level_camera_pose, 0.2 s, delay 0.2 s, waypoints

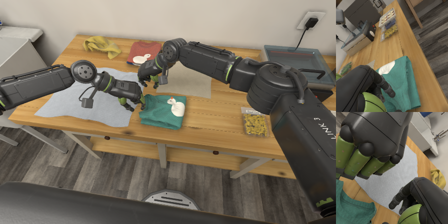R -76 500 465, 3 99 13, -98 0 21, 14, tips 15 26 124, 15 67 125, 6 43 74, -10 40 66, -22 39 60. L -120 502 348, 13 99 0, -99 13 -8, 13, tips 15 -27 124, 15 -67 125, 7 -43 74, -10 -40 67, -22 -39 60. Base. Head 8 56. Camera 1426, 0 83 55, 100 0 0
R481625366503599513402500521014t500500500i500500500m500500500r500500500l500500500 L470626337513599500401513492013t500500500i500500500m500500500r500500500l500500500 B500500500 E500500

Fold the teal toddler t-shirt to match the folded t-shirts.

R482619367503599513402500522014t500499500i499500500 L466620337509600501407509465013m500501500 E499500
